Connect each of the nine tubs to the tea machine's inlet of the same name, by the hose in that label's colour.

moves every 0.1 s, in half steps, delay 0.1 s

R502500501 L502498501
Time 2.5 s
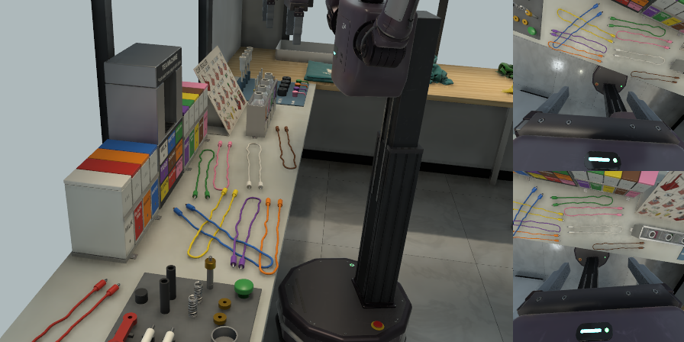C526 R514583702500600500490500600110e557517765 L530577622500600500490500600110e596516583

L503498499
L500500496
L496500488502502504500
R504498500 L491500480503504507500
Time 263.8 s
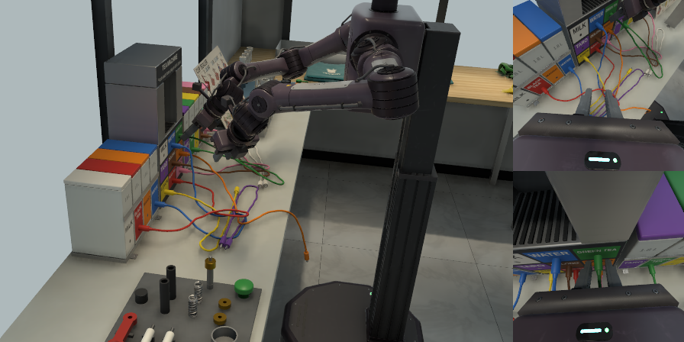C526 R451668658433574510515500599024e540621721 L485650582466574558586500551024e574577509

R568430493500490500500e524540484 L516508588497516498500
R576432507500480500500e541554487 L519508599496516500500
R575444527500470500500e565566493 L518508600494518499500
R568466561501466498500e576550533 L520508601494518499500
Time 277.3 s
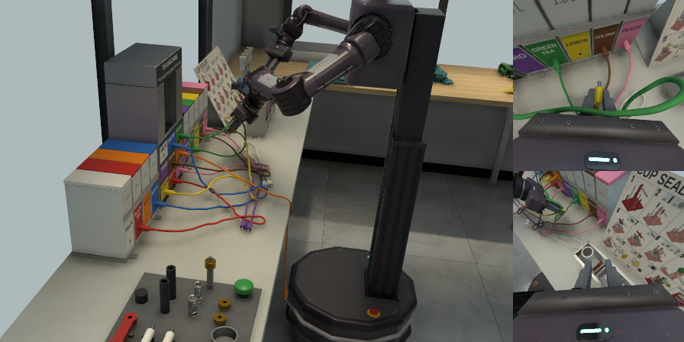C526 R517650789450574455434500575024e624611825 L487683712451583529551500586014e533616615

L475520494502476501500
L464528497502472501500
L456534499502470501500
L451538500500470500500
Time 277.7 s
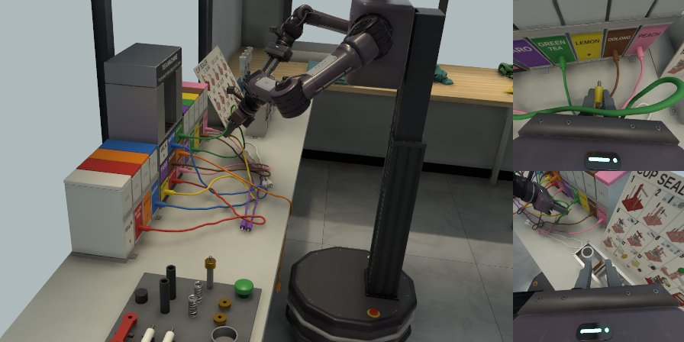C526 R517650789450574455434500575024e624611825 L481688712447582521536500593014e532619620

L450540502500474500500
L461532502500480500500
L477518500502488501500
L489506498502494501500e494496513
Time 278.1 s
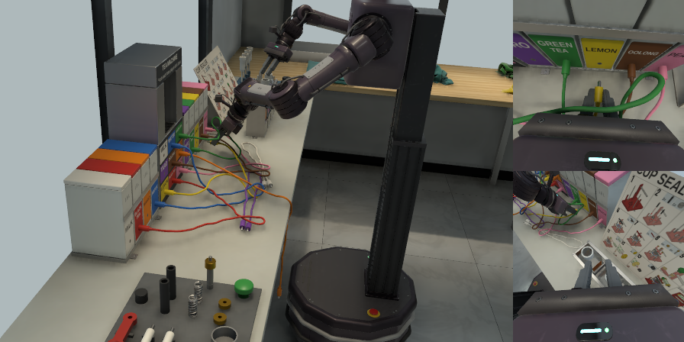C526 R517650789450574455434500575024e624611825 L471696713444583510518500598014e532623630

hold
hold
hold
hold
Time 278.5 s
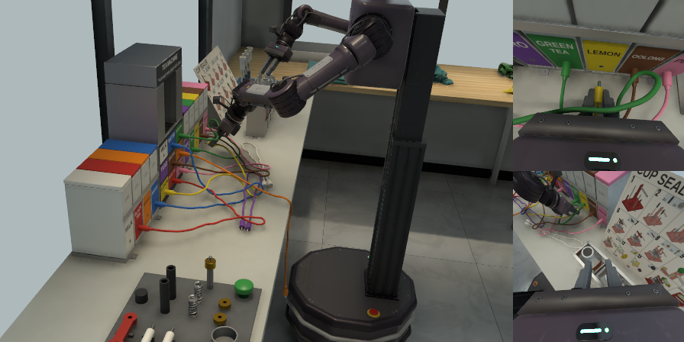C526 R517650789450574455434500575024e624611825 L469697713444582509515500599014e531623631

hold
hold
hold
hold
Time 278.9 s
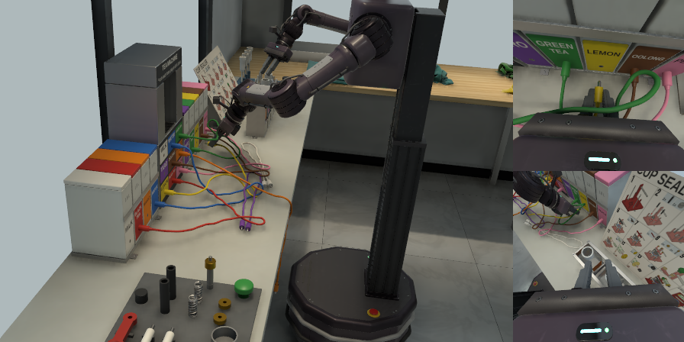C526 R517650789450574455434500575024e624611825 L469697713444582509515500599014e531623631

hold
hold
hold
hold
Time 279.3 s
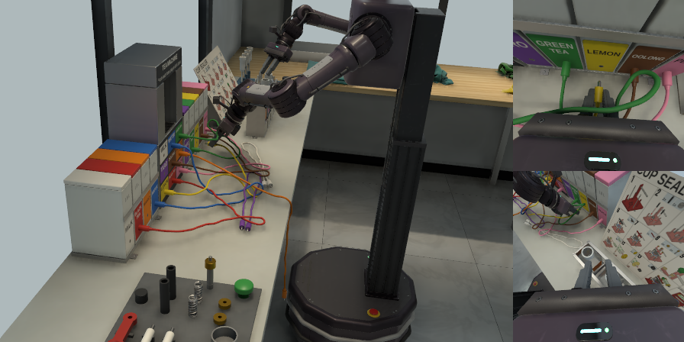C526 R517650789450574455434500575024e624611825 L469697713444582509515500599014e531623631

hold
hold
hold
hold
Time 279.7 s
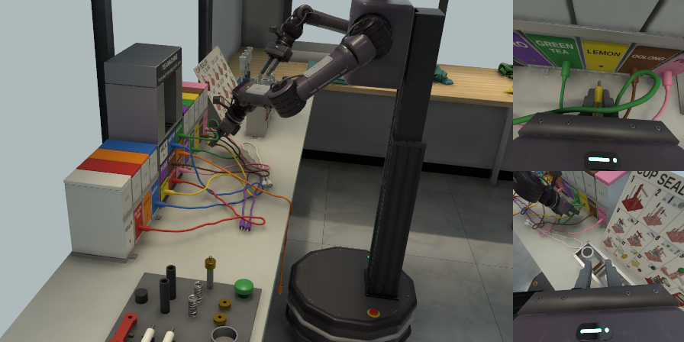C526 R517650789450574455434500575024e624611825 L469697713444582509515500599014e531623631

hold
hold
hold
hold
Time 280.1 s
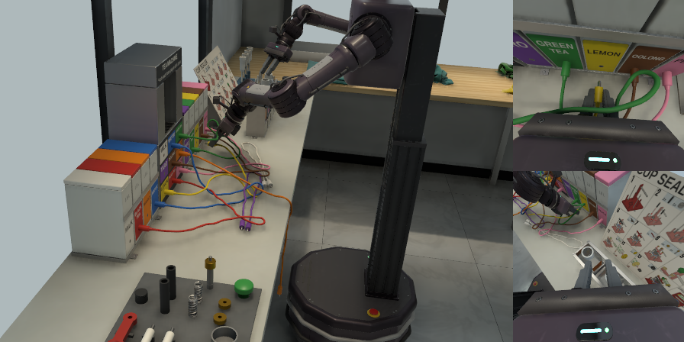C526 R517650789450574455434500575024e624611825 L469697713444582509515500599014e531623631

hold
hold
hold
hold
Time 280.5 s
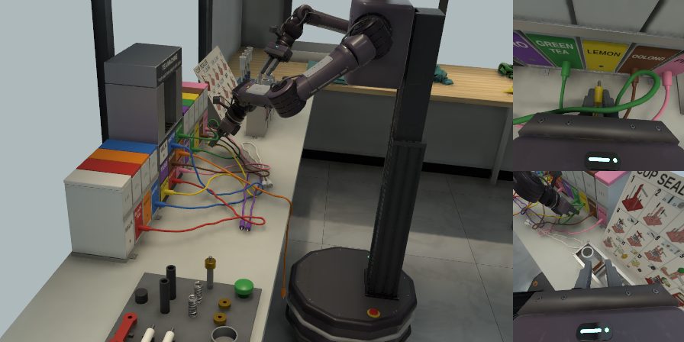C526 R517650789450574455434500575024e624611825 L469697713444582509515500599014e531623631

hold
hold
hold
hold
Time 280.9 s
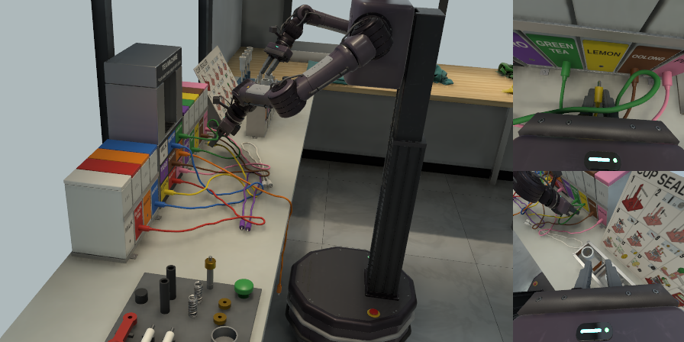C526 R517650789450574455434500575024e624611825 L469697713444582509515500599014e531623631

hold
hold
hold
hold
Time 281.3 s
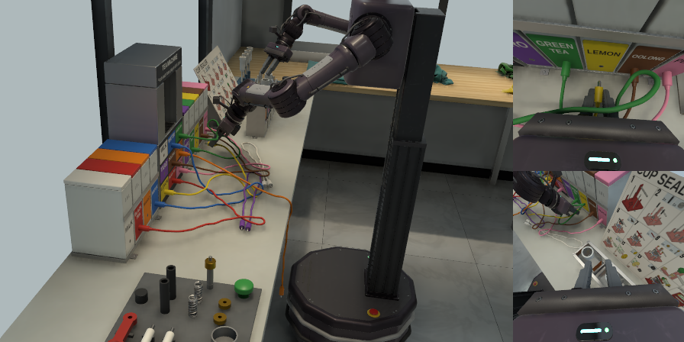C526 R517650789450574455434500575024e624611825 L469697713444582509515500599014e531623631

L485498502
L471498505
L469498504500500500500
L475498503
